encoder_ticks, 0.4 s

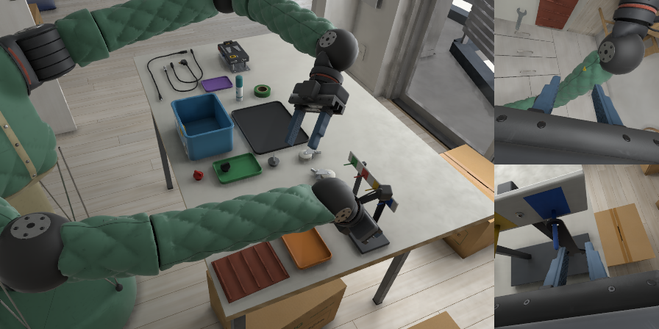R joints 90 -8 -100 49 -85 40 2, 991 387 71, 37 56 -74, 82 -57 -1, 27. L joints 109 64 -103 95 146 -62 88, 811 331 284, 11 -82 -57, 91 -15 39, 50. Torso joints 551. Camera 1038 -206 767, -40 60 -69, 83 56 0
3073,1955,914,2606,1086,2504,2072,27,3285,2777,878,3128,3706,1345,3050,50,551

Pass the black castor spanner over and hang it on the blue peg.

3072,1954,915,2604,1088,2505,2069,44,3285,2778,878,3128,3706,1344,3050,50,551
